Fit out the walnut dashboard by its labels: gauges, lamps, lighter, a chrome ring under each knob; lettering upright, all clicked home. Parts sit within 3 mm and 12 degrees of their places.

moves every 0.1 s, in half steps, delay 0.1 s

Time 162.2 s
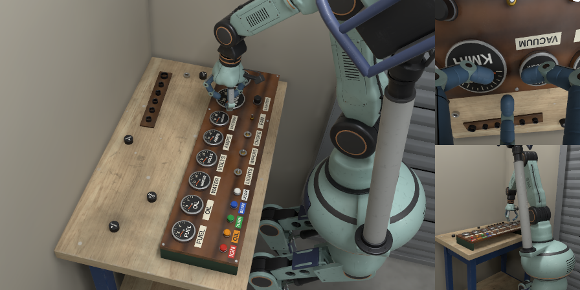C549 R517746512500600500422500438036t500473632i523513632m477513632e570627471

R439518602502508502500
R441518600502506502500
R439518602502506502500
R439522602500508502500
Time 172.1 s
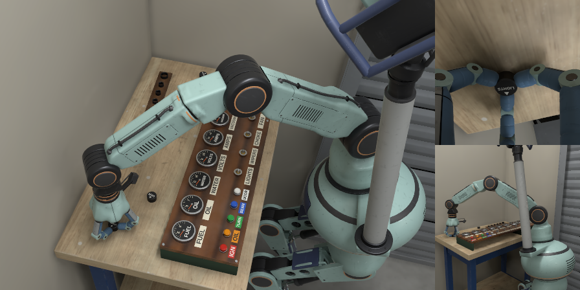C549 R447770414500600500544500410019t500480632i515508631m486508632e521668439

R523450511500512500500
R546440520500526500500
R573444533500538500500
R594452542500548498500
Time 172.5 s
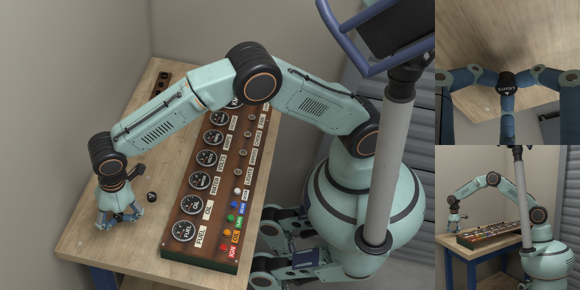C549 R452760416499600500535500406019t500481632i515509631m486508632e527659442

R605464548502554498500
R608472549502556498500
R610478549500556498500
R610482549500554498500
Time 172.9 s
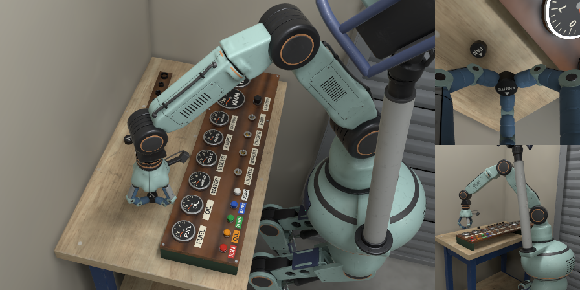C549 R474751426499600500497500400019t500481632i515509631m486508632e544641449

R610482549502554498500
R610482549502554498500
R610484549500554498500
R607486547500552498500
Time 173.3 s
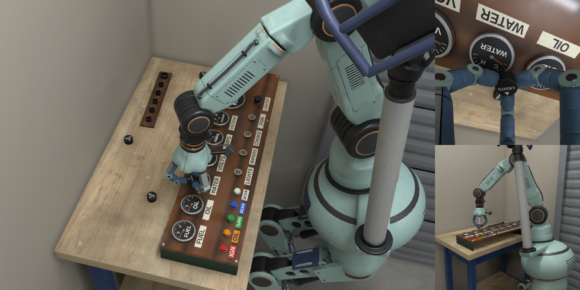C549 R498747436499600500457500410019t500481632i515509631m486508632e563629457

R605490548502548498500
R594494542502540498500
R566502530500524498500
R539508518500510498500
